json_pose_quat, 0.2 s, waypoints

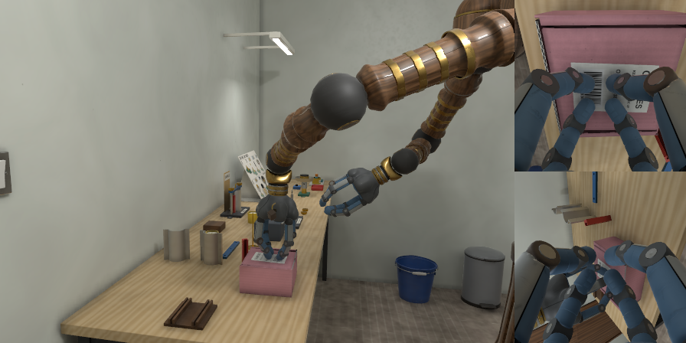R 527 -180 213, 84 2 -54, -40 70 -60, 21, tips 0 -21 179, 20 0 179, 0 20 179, -20 0 179. L 670 -6 99, 3 0 -100, 68 73 3, 26, tips 0 23 179, 22 0 179, 0 -22 179, -22 0 179. Base. Camera 475 1147 514, 21 -97 -14, -98 -21 0
{"right": {"position": [0.527, -0.180, 0.213], "rotation": [0.442, -0.346, 0.808, -0.180], "gripper": 0.021, "thumb": [0.000, -0.021, 0.179], "index": [0.020, 0.000, 0.179], "middle": [0.000, 0.020, 0.179], "ring": [-0.020, 0.000, 0.179]}, "left": {"position": [0.670, -0.006, 0.099], "rotation": [0.015, 0.368, 0.930, 0.008], "gripper": 0.026, "thumb": [0.000, 0.023, 0.179], "index": [0.022, 0.000, 0.179], "middle": [0.000, -0.022, 0.179], "ring": [-0.022, 0.000, 0.179]}, "base": [0.000, 0.000, 0.000]}

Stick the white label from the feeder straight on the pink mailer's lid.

{"right": {"position": [0.528, -0.180, 0.213], "gripper": 0.022, "index": [0.021, 0.000, 0.179], "middle": [0.000, 0.020, 0.178]}, "left": {"position": [0.670, -0.006, 0.104], "index": [0.022, 0.001, 0.179], "middle": [0.000, -0.023, 0.179], "ring": [-0.023, 0.000, 0.179]}}
